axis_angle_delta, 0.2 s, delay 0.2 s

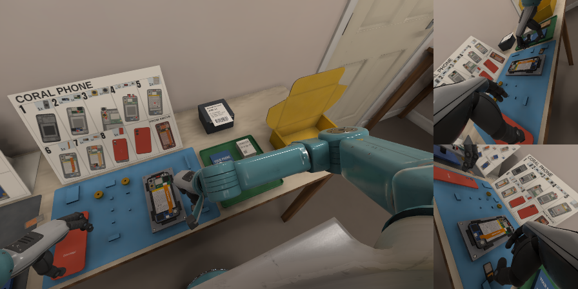R 365 -42 56, -4 3 -100, 91 41 -3, 14, tips 17 26 106, 18 66 107, 6 44 74. L 331 239 100, 0 0 -100, -82 57 0, 75, tips 15 -2 124, 21 -92 126, 4 -91 125. Base. Head -23 52. Camera 126 -29 587, 57 -24 -78, -39 -92 0

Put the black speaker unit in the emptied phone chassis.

right position: -1.6 -1.2 -1.5; rotation: -0.10 -0.13 -0.99 23.8; gripper: 1.3; thumb: 0.0 0.1 0.0; index: 0.0 0.1 0.0; middle: 0.0 0.0 0.0
left position: 0.0 0.0 0.0; gripper: 7.5; thumb: 0.0 0.0 0.0; index: 0.0 0.0 0.0; middle: 0.0 0.0 0.0
base: 0.0 0.0 0.0
